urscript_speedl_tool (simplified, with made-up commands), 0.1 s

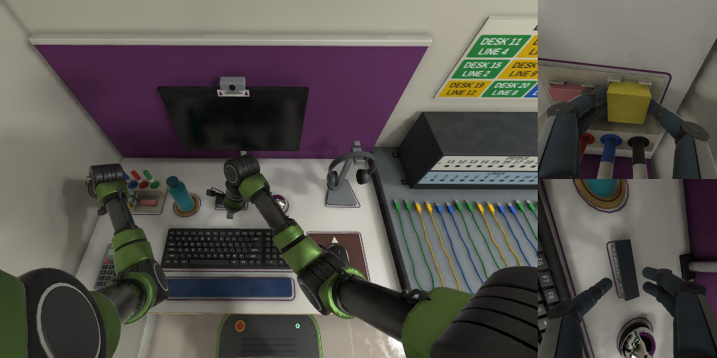R -132 770 407, -23 88 41, 11 -39 91, 41, tips 0 -30 145, 12 29 147, -12 29 147. L -534 816 428, 1 99 17, -100 1 -1, 46, tips 0 32 145, 12 -31 147, -12 -31 147. Base. Head 0 57. Camera 1599, 0 84 54, 100 0 0

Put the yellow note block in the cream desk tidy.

right: speedl(in_tool([0.000, 0.000, 0.000, 0.00, 0.00, 0.00]), a=5)
right: rq_move(173)
right: set_thumb([0.000, 0.000, 0.000])
right: set_index([0.000, 0.000, 0.000])
right: set_middle([0.000, 0.000, 0.000])
left: speedl(in_tool([0.000, 0.000, 0.000, 0.00, 0.00, 0.00]), a=5)
left: rq_move(192)
left: set_thumb([0.000, 0.000, 0.000])
left: set_index([0.000, 0.000, 0.000])
left: set_middle([0.000, 0.000, 0.000])
set_base([0.000, 0.000, 0.00])
set_head([0.00, 0.00])
